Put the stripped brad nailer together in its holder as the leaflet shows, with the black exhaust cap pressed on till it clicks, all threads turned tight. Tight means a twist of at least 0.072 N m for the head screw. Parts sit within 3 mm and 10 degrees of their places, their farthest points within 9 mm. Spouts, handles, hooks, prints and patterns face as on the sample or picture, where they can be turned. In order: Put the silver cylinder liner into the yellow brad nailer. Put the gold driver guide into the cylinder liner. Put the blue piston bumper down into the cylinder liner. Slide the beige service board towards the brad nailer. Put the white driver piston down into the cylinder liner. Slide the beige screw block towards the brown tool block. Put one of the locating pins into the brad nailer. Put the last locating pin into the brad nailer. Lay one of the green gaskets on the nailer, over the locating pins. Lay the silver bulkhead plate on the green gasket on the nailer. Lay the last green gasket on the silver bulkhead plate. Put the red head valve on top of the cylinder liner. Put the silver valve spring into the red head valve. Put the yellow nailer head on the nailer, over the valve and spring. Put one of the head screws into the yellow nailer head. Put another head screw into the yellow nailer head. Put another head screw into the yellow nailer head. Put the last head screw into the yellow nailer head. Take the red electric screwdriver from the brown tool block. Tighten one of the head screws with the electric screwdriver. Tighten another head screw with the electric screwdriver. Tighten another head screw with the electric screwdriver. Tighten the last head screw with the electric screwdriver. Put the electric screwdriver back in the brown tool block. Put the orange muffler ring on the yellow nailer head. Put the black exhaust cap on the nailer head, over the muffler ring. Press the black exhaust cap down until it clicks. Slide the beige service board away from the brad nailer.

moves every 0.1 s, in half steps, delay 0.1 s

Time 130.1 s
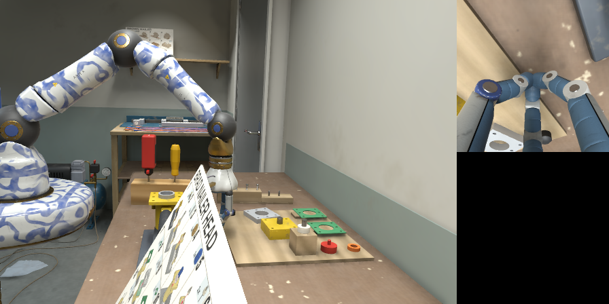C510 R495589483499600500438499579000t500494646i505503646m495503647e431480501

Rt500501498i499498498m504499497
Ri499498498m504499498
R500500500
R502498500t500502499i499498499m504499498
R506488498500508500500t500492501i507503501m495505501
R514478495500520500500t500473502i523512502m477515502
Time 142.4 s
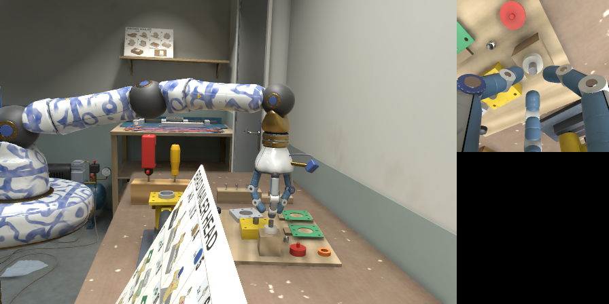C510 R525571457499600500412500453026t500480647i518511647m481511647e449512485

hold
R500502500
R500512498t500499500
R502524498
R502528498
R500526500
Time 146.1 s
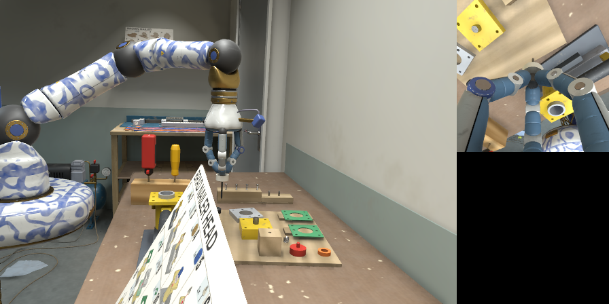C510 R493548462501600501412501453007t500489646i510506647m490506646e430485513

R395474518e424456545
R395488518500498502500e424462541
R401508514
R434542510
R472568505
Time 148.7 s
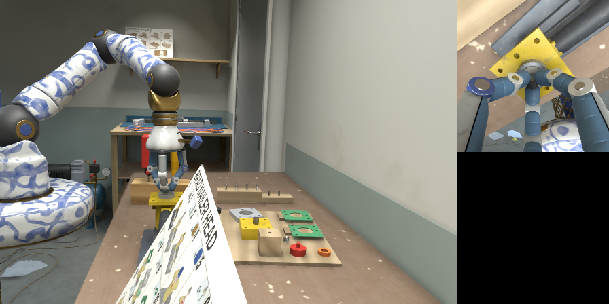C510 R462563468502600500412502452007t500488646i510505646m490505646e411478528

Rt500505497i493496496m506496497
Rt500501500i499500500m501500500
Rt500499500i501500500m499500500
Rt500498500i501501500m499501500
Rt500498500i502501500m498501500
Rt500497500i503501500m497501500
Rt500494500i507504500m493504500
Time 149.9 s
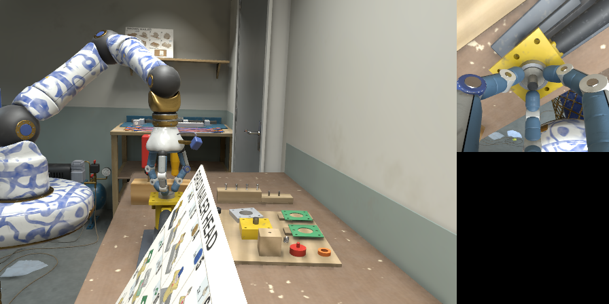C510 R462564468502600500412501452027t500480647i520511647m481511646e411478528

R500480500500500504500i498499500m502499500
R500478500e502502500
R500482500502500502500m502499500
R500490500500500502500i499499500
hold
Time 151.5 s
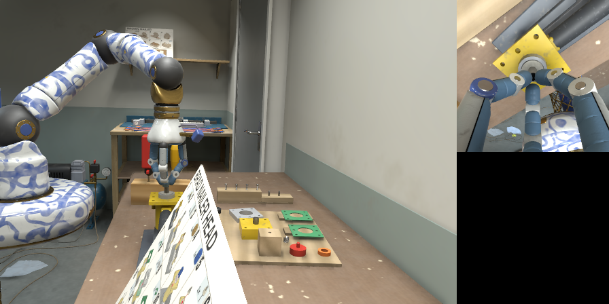C510 R462559468499600500412499452005t500491647i510505647m491505647e411478528

Rt500501499i498499499m502499499
R500504498t500505498i494496497m506496497
R500510498m507496496
R500514500
R500518500t500509496i489494494m511493494
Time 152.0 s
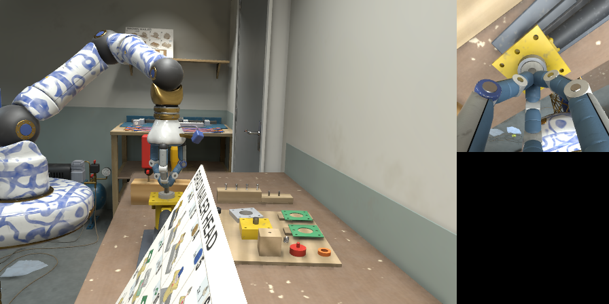C510 R463560467499600500412499452000t500493647i507504647m493504647e412478528

R500524500t500518489i478487483m522487483
R500524500t500526482i468481472m532481472
R500524500t500526481i469481471m532481471
R500524500
R500524500
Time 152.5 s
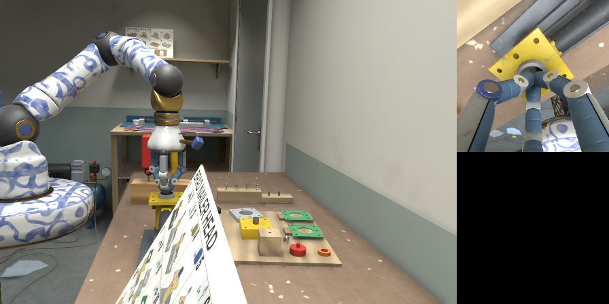C510 R463564467499600500412499452000t500494646i506504647m495504647e413480528

R500524500
R500522500
hold
hold
R500510500t500520486i474485477m526485477
R498498498502500500500t500495498i498499495m501499495
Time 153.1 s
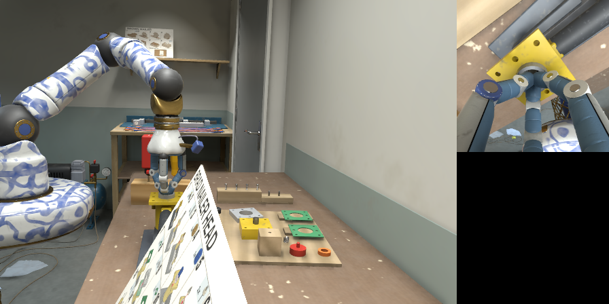C510 R463566468499600499412499452000t500494647i506504647m495504647e413480528

R484486491504500496500t500468501i529516501m470517501
R467478481504500492500t500456501i536521501m461523501
R453482474506500490500i539523502m461523502
R451494472506500488500t500477499e477468481
R461506477504500492500m490506499
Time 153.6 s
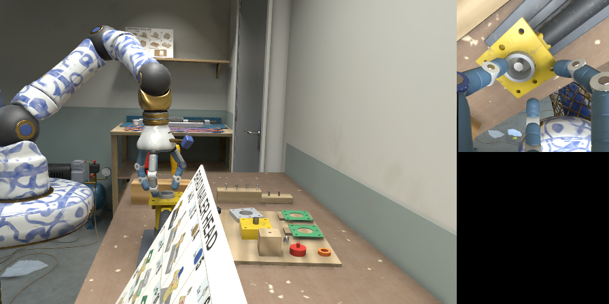C510 R457563464504600503412505452070t500455648i536521648m463522648e409474526

R471512485502500496500i504502499
R486518493m499500500
R494524498
R500526498500500500500
R500526498
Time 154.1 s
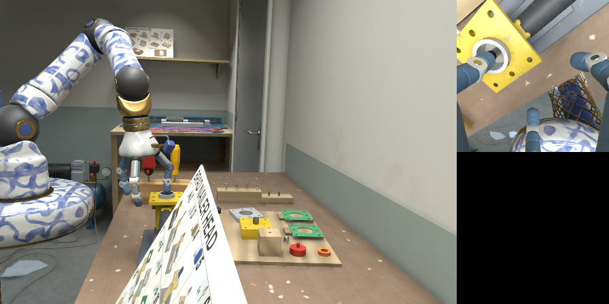C510 R450566461508600505413510452092t500446647i547527646m453527647e408471523

R500526500t500501500
R500526500t500503500
hold
R500514500t500504501
Rt500505501
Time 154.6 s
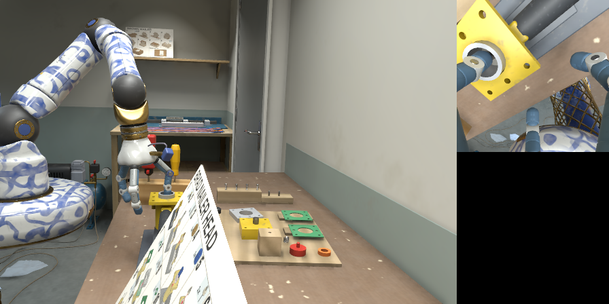C510 R450570461511599506413513452095t500443646i547527646m453527647e410471521

Rt500506501
Ri499500500
R502504502t500504501i498499500m501500500
R502494500t500511500i489494499m511494499
R502474500t500520498i477487496m523487496
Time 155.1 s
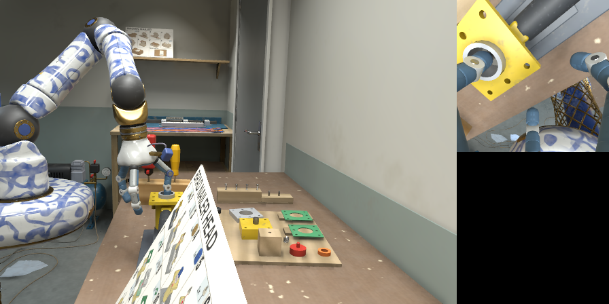C510 R451570461511599507413513453093t500444646i546527646m453527647e409471521

R500454500t500529495i467481491m533481491
R500448502t500496501i507504502m494504501
R500458500t500487502i517510503
R500474500
hold
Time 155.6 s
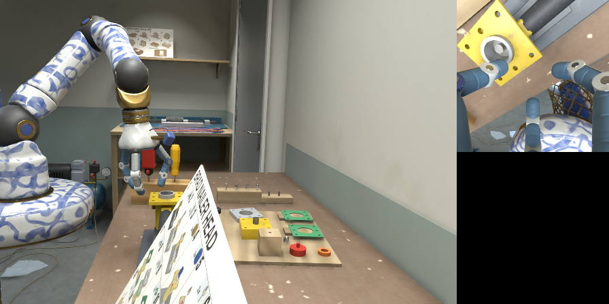C510 R451560461509599505413510452075t500452647i538522647m462522647e405469523

R500498500i504502500
hold
hold
B500503500
B500509500
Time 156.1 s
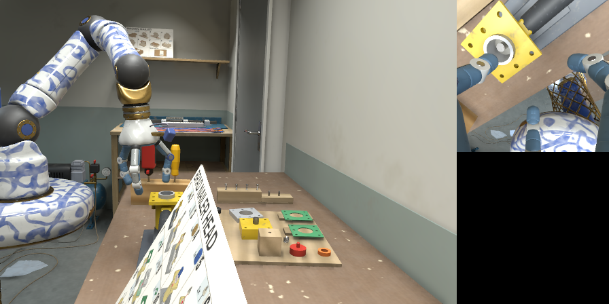C510 R451559461508600505413510453086t500449647i544525646m457525647e405469523

B501519500
B502528500
B502536500
B502543500
B503548500
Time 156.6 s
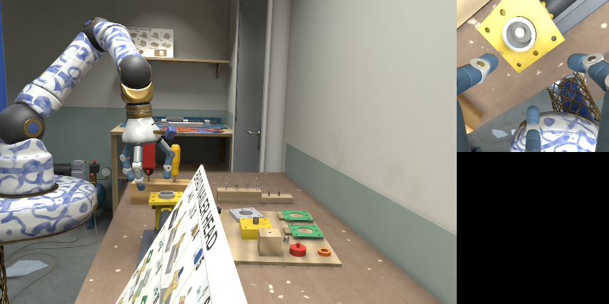C510 R450559472508600505413510452086t500449647i544525646m457525647e404469534

B503551500
B503552500
B503551500
B503546500
B502542500
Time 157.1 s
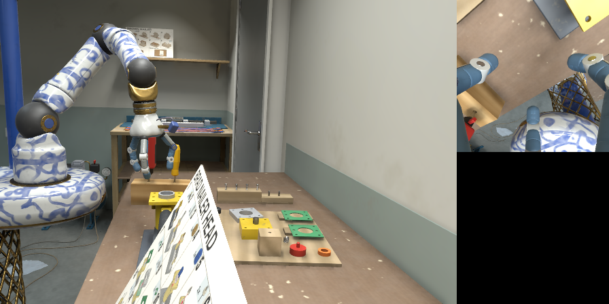C510 R448559500508600505413510452086t500449647i544525646m457525647e401469564

B502536500
B502528500
B501518500
B500509500
hold
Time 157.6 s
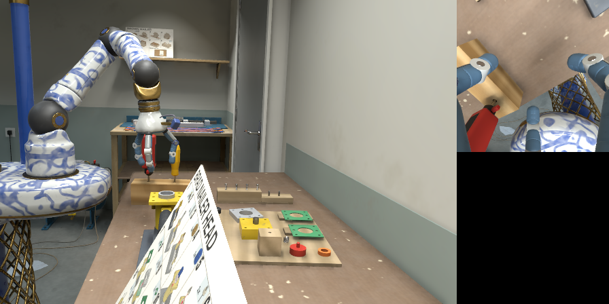C510 R447559515508600505413510452086t500449647i544525646m457525647e400469577

hold
hold
hold
R512494508500498500500
R527490519500492500500
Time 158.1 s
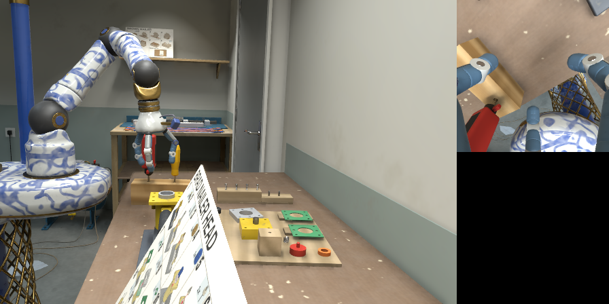C510 R446559515508600505413510452086t500449647i544525646m457525647e400469577

R553498536498480500500
R572510551496468500500
R586520559494458502500
R592526565494450502500e536532509
R594530566494444502500e540536507
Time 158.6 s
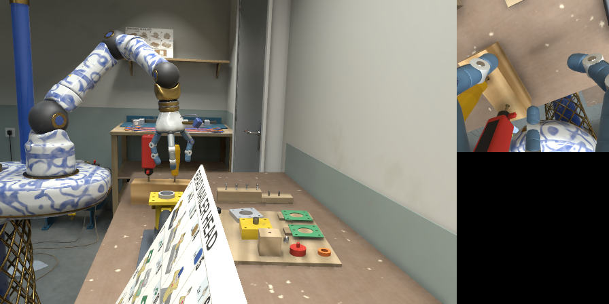C510 R461560525506600504424507435086t500449647i544525646m456525647e403473579

R594530566496440500500e542538504
R594530566496438500500
R594532566496438502500
R596534566498440502500
R592534563498446502500
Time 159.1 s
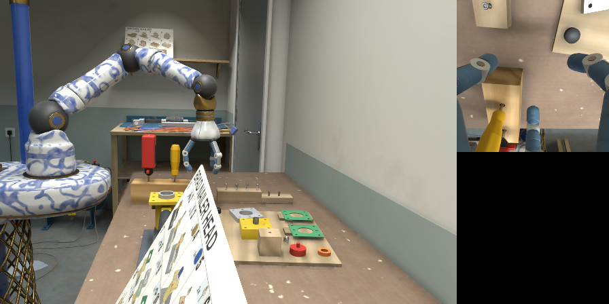C510 R485568541502600501467501405086t500449647i544525646m456526647e415484580

R586536559498452500500
R578540555500460500500e550564488
R557540538502476500500
R531536521502488498500
R512520508
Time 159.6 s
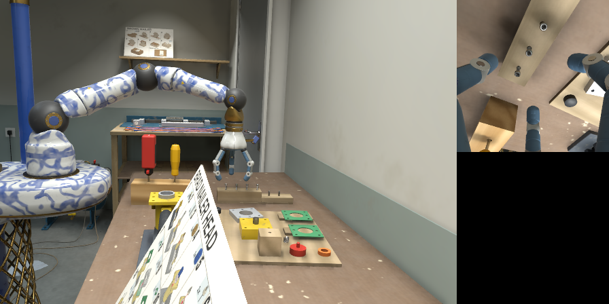C510 R505577555499600500505500400086t500449647i544525646m456526647e428499577

R504506502
hold
R500498498500500500500
hold
hold
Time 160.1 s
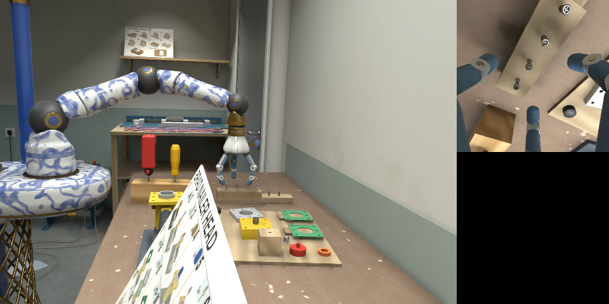C510 R507580556500600500507500400086t500449647i544525646m456526647e429500576

R500516498498500500500
R500532496496502500500
R500546496
R498552498
R498544498
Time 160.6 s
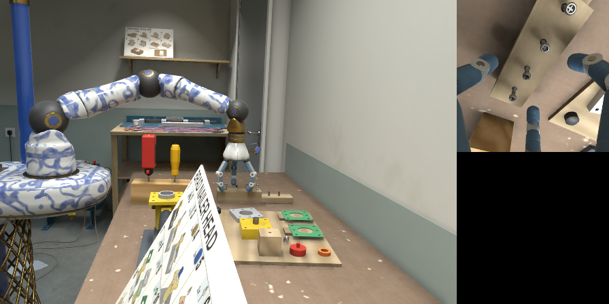C510 R506588556500600498506498400086t500449647i544525646m456526647e431504577

R500532500
R500516500
hold
hold
hold
Rt500506500i495497500m504497500
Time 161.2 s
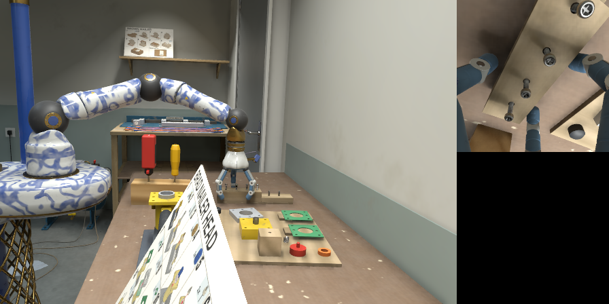C510 R506593556500600498506498400086t500449647i544525646m456526647e431506577

Rt500511500i490494500m509494500
Rt500512500i489494500m510494500
Rt500502500i497498500m503498500
Rt500508498i491495498m510494497
Rt500516496i482488494m519488494
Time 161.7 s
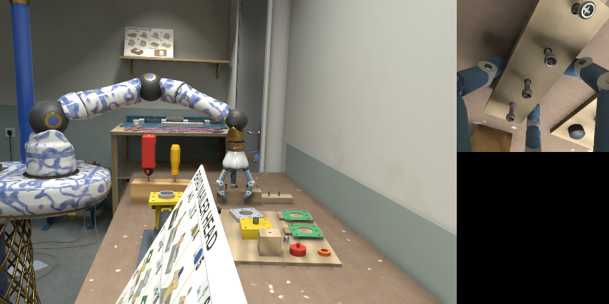C510 R506593556500600498506498400068t500457647i535521647m464521647e431506577

Rt500523493i475485490m525484490
Ri481486492m518486492
R496498498t500526493i487484494m512484494
R488498498t500522495i499486499m501486499
R478498497t500519496i504487501m496487501
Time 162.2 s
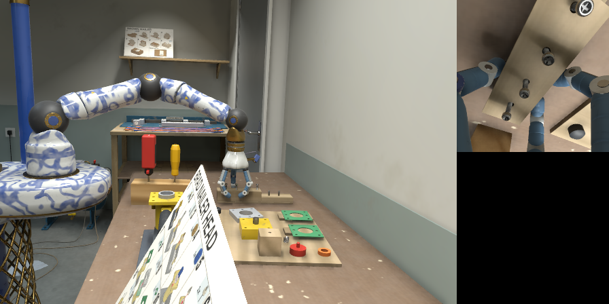C510 R506593556500600498506498400048t500458646i519518643m480518643e431506577

R472498497t500516497i508489501m492489501
R468498495t500514498i509493501m491493501
R468498495t500512498i510495501m491495501e481486517
R468500497t500511498i508497501m492497501
R472500497t500512498i504494500m496494500
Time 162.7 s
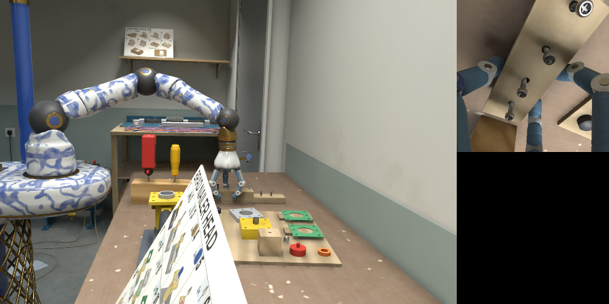C510 R499593555500600499506499400057t500457647i527518645m473519646e427501581

R480500497500500502500t500518496i499491499m500490499
Rt500521495i493488497m506486497
Rt500520495i493487496m506486496
Rt500518496i495488497m504486497
Rt500517496i498489498m502488498
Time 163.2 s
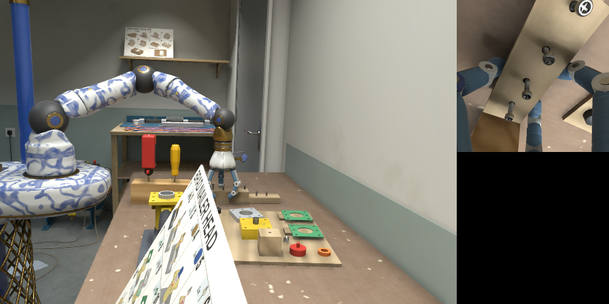C510 R495593554500600499506499400057t500458647i528518646m472519646e425500582

Rt500509498i499495499m502495499
Rt500501500i500500501m500501500
Rt500499500i501501500m499501500
Rt500499500i502501500m498501500
Rt500498500i502500500m498500500
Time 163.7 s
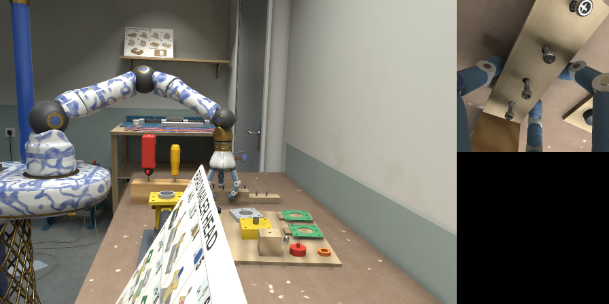C510 R495593554499600499506499400060t500456647i528519646m471520646e425500582

Rt500498500i503501500m497501500
Rt500492499i513505500m488505500
Rt500492499i513506500m487505500
Rt500495500
Rt500501500i505502500
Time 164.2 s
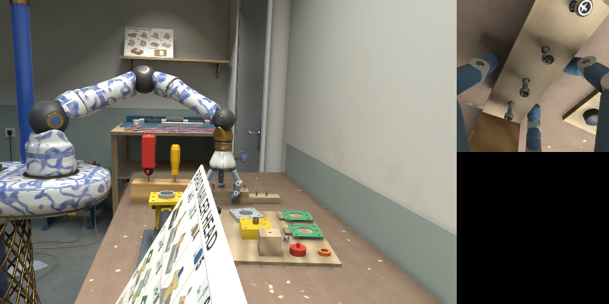C510 R495593554499600499506499400081t500448646i540524646m460524646e425500582

R500492500
R500480500
R500466500
R500454500
R500450500
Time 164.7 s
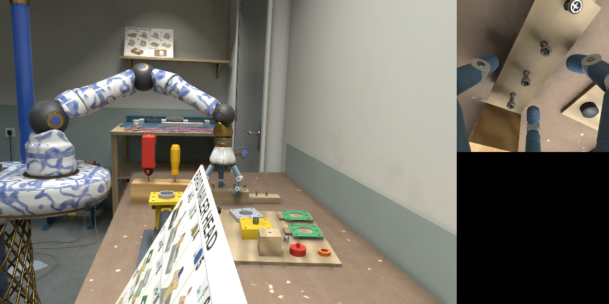C510 R495588554499600499506499400084t500450646i543525646m457525646e424498582

R500456500
R500470500
R500486500
hold
hold
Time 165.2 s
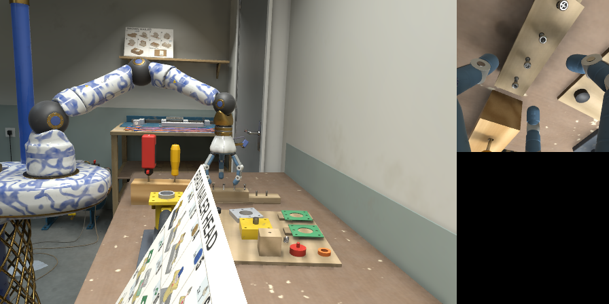C510 R495580554499600499506499400084t500450646i543525646m457525646e422493581

hold
R510490500500498500500t500506500i495497500m505497500
R522480503500496500500t500511500i490494500m510494500
R546482508500490500500t500512500i490494500m510493500e527524483
R568492513502484500500t500512500i490494500m510494500e543542472
R581504515502478498500t500512500i490494500m510494500
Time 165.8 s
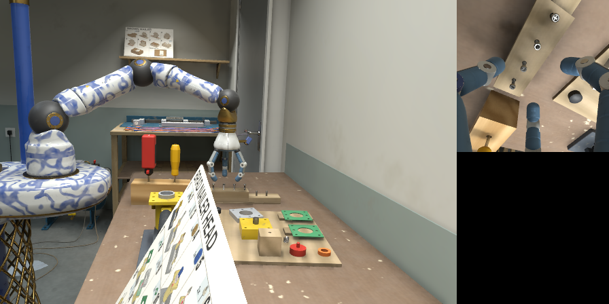C510 R502577555499600498511498401063t500460647i534520646m466520646e427498577

R586510513502476498500t500512500i490494500m510494500
R582518513502478498500t500512500i490494500m510494500
R576524513502480498500t500512500i490494500m510494500
R554530510502486498500t500507500i491495500m510494500
R530532505t500505500i496498500m504498500
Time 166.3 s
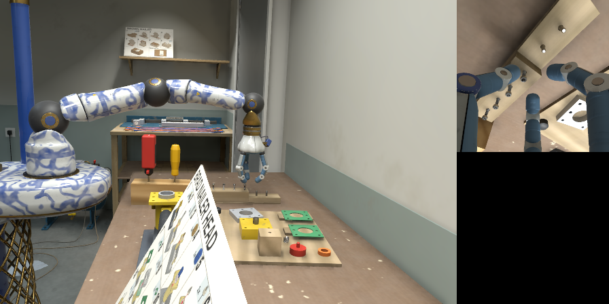C510 R521580559500600499528499404033t500477647i521512646m478513646e440512564

R514520503502498498500t500503500i496498500m504498500
R504508502t500506498i493496497m506496497
Rt500501500i499499500m502499500
Rt500504498i495497498m505497498
Rt500509496i490494495m510494495
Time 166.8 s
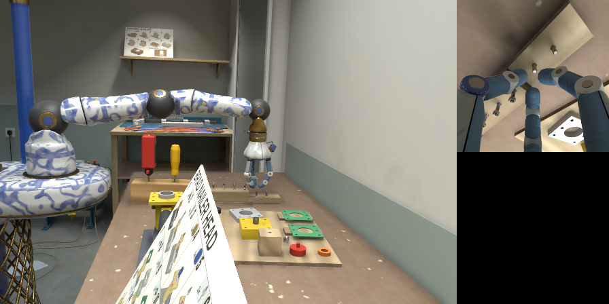C510 R525584559500600500530500405016t500484646i513508645m486508645e443519558

Rt500499501i501501501m499501501
R502498500t500496502
hold
R502498498
hold
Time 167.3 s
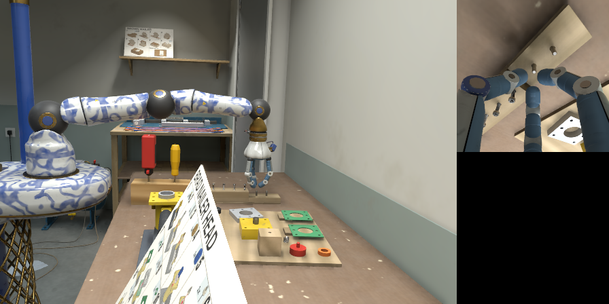C510 R525584559501600500530500405016t500484646i514508646m486508646e444519557

hold
hold
R502512500500500498500
R502524500500498498500
R502526502
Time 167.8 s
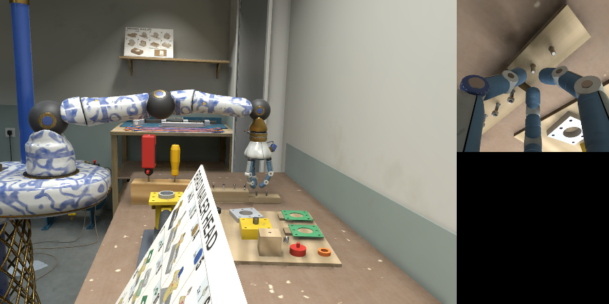C510 R526585559501600500530500405018t500483646i514508646m486508646e444520557

R502522500
R502512500
R500504500
hold
hold
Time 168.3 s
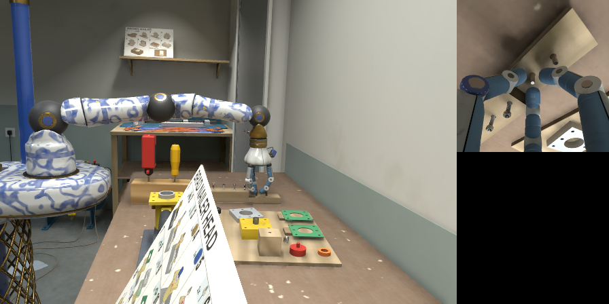C510 R526589559501600500531499405018t500483646i514508646m486508646e444522558

R500500500t500503500i498499500m502499500
R500502498t500505500i496498500m504498500
hold
Rt500505500i496498500m504497500
R500500500t500501500i499499500m501499500
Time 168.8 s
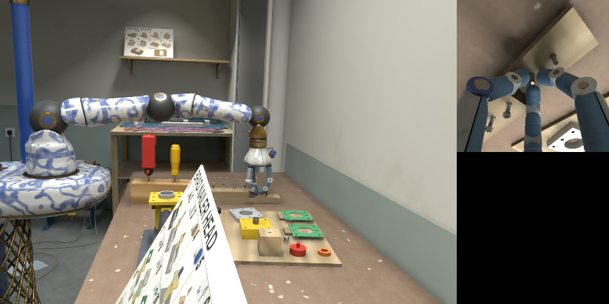C510 R526590559502600500531499405010t500488646i511507646m489507646e444522558

Rt500504498i495497497m505497497
Rt500501500i499499500m502499500
R500498500t500502499i498498499m503498499
R500488500t500504498i495497497m506497497
R500478500t500505498
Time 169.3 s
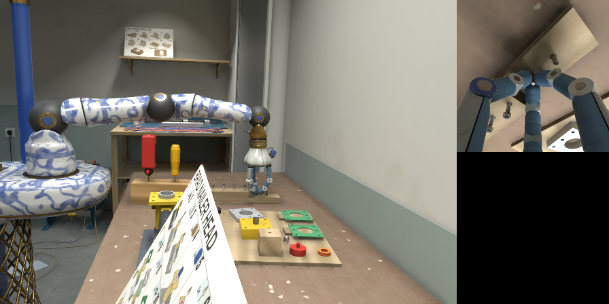C510 R526589559501600500531499405003t500491646i509505646m492505646e444522558

R500472500i494497497
R498470500
R496466496
R494462488
R479458463500502500500
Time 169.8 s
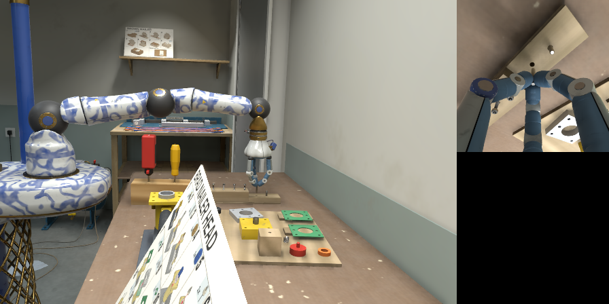C510 R525581558502600500531499405002t500491646i508505645m492505645e443517558

R462458435500504500500e469428537
R447460416e465424535
R443464406500504500500
R442470400498504500500
R442472400498506502500
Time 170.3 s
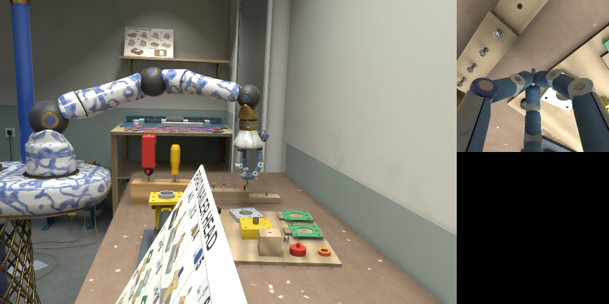C510 R514572540502600501528500404002t500491646i508505645m492505645e436501563

R442472404498506502500
R442472402498506502500
R440472400498506502500e485464479
R442472400498506502500e489468474
R442474402500506502500e489470470
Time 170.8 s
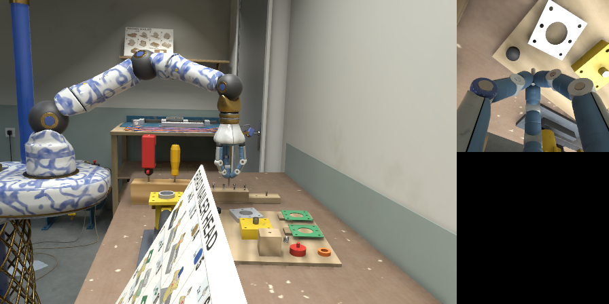C510 R498565512502600500523499403002t500491646i508505645m492505645e430487558

R442472402500506502500e491472464
R442472402e491474462
R442472402498504500500e492476458
R442476402498506500500e494480456
R442476402498506502500e496484452
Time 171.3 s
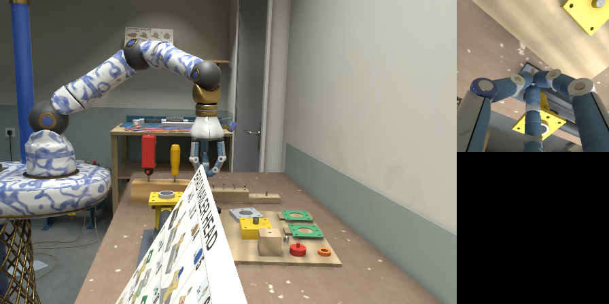C510 R484559490502600500519499402002t500491646i508505645m492505645e428481550

R443482406500504502500e500488450
R449490414e500494454
R462504439500502500500
R479514465
R491512486
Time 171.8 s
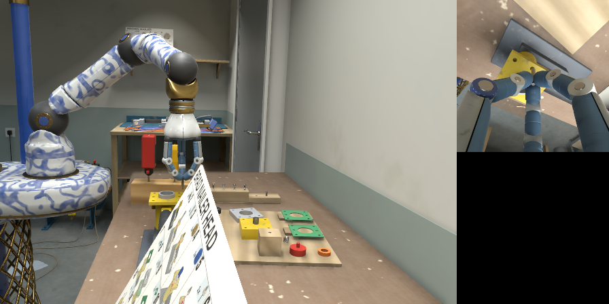C510 R471556469502600500516500401002t500491646i508505645m492505645e428478538

R496506496498500502500
R500500500
hold
hold
R500504502502500500500
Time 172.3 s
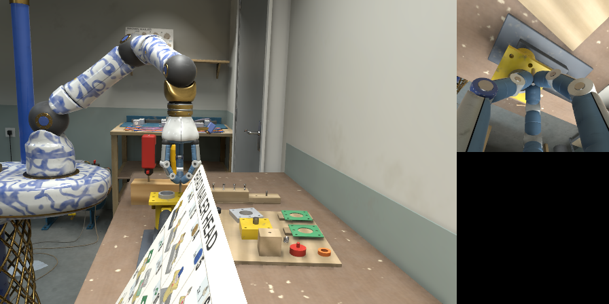C510 R471558468501600499516499401002t500491646i508505645m492505645e429479537

R500508504
R500510504504500500500
R500510504504500500500
R498508502
R496504500
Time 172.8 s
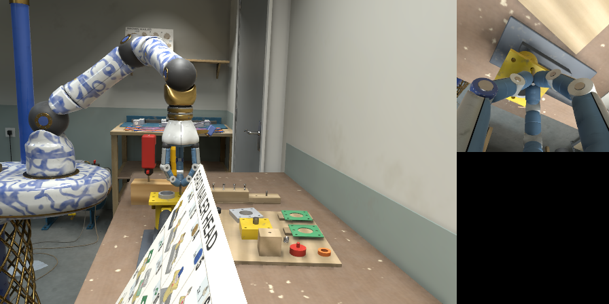C510 R471560469501600502516502401002t500491646i508505645m492505645e429479536

R496502498
R498504498
R500508498
R500510500
R500510500t500504498m504497498
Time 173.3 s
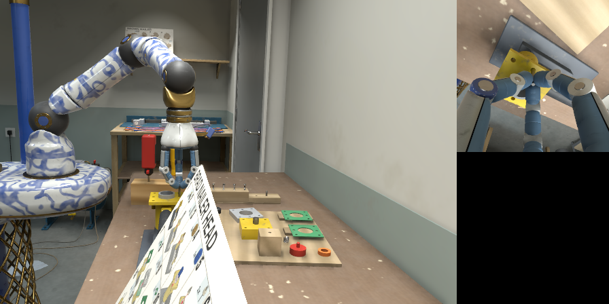C510 R470561469501600502516502401002t500491646i508505645m492505645e429479536

hold
hold
hold
Rt500502499i497499499m502499499
Rt500499500i500499500m501500500
Ri501500500m499500500
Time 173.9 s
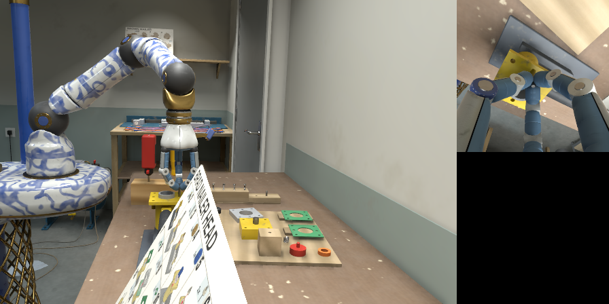C510 R470562469501600502516502401003t500491646i508505645m492505645e429480536

Rt500498500i502501500m499501500
Rt500498500i502501500m498501500
Rt500498500i502502500m498501500
Rt500498500i501501500
Rt500498500i501501500m498501500
R500494500t500498500i501501500
R500484500498500500500i502501501m498501501
